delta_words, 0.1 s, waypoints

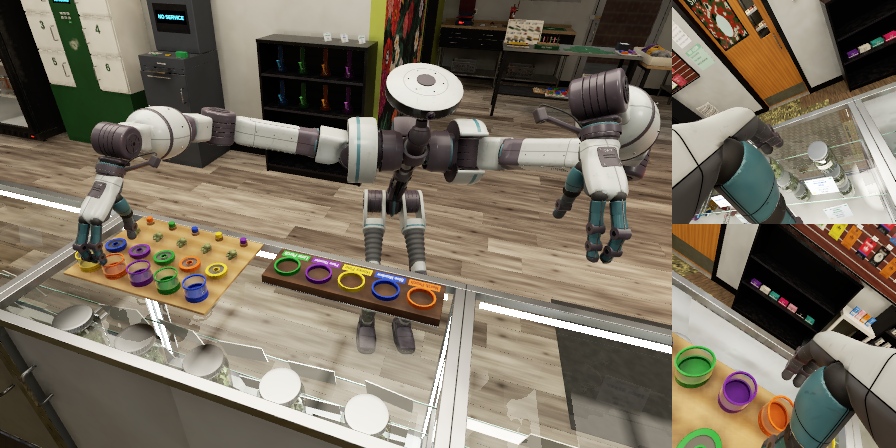R -528 583 797, 1 100 2, -32 2 -95, 84, tips 21 6 153, 30 110 154, 6 110 154. L 467 414 634, 0 100 0, -1 0 100, 119, tips 21 14 152, 30 -130 154, 6 -130 154. Base. Camera 678, 1 54 84, 100 -2 0

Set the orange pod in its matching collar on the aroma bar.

R left 22 down 10 near 4 tipaway 0 open 1t500500500i500500500m500500500 L near 1 B500500500
